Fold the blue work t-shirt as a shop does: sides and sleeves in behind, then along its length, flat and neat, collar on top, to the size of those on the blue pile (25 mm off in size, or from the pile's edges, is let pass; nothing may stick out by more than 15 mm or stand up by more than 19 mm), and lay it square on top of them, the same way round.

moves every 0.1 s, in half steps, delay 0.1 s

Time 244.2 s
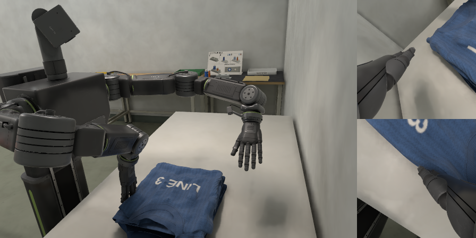C520 R438613429419547534543588481025t547587562i522620581m503630584r486622582l467603572e436540353 L548600427500600500532500595025t546413562i522380582m504371586r485379582l467397572e505551499

R467490510m500499502
R465480510
R470468509
R479456506m500499500
R489448503m500499500e490466499
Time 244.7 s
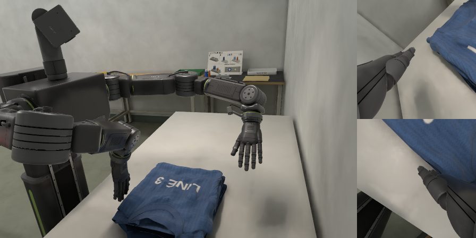C520 R432610430419547534544588481024t547587562i522620581m503626589r486622582l467603572e436539353 L548600427500600500532500595025t546413562i522380581m504371586r485379582l467397572e505551499

R499440497m500503496
R501442496499500496500
R506448496495500488500
R509460492492500480500
R511474491489500475500
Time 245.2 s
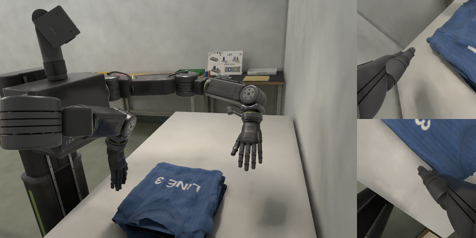C520 R433599430421551534547586480024t547587562i522620581m503626589r486622582l467603572e433531352 L548600427500600500532500595025t546413562i522380581m504371586r485379582l467397572e505551499

R516486490490500474500
R523494488490498472500m500499500
R529496488488498471500m500503497
R534496486488498471500
R540496486488500471500
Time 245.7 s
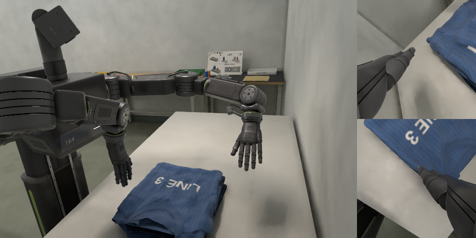C520 R438597427432568528563573474024t547587562i522620581m503627588r486622582l467603572e431523354 L548600427500600500532500595025t546413562i522380582m504371586r485379582l467397572e505551499

R543496484488500471500m500500499e495472509
R545496485488500471500m500500499e496472511
R545498483488500471500e496474511
R545498485488500471500m500499500e497476510
R543498484488500471500m500503496e498480512
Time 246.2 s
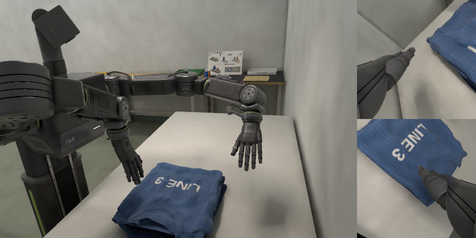C520 R448597424447582522575558469023t547587562i522620581m503625590r486622582l467603572e430518356 L548600427500600500532500595025t546413562i522380582m504371586r485379582l467397572e505551499

R540496486488500471500e498480512
R536498486488500471500
R528498490491500476500
R517498493493500483500
hold
